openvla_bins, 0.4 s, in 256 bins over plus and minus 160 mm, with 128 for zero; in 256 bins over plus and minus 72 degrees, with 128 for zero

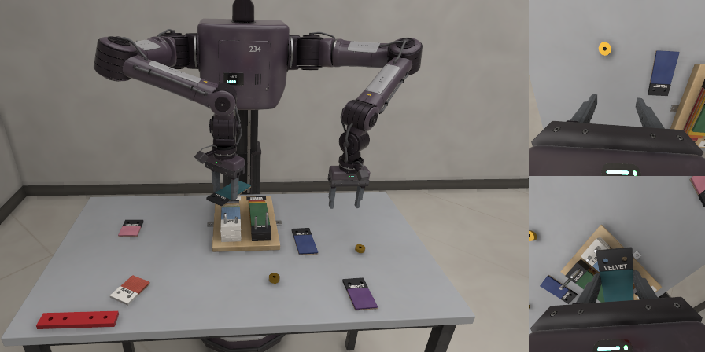R -117 48 1116, -3 88 47, -82 -29 50, 57. L 245 85 1142, -3 88 47, -100 1 -8, 70. Base. Camera 1553, 3 -88 -47

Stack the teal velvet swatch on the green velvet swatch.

196 136 118 130 80 102 109 128 128 128 128 128 128 162 128 128 128
